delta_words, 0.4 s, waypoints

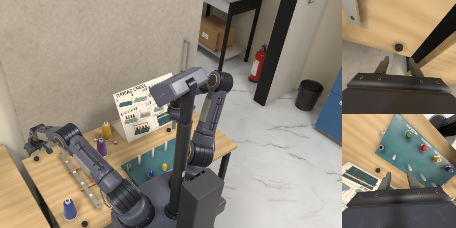R 103 1256 1412, 0 100 0, -20 0 -98, 44. L -639 1367 1262, -35 90 26, -60 0 -80, 55. Base. Camera 1436, 4 64 77, 100 -7 0

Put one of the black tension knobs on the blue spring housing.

L right 1 down 50 away 2 tipaway 0 B500500500
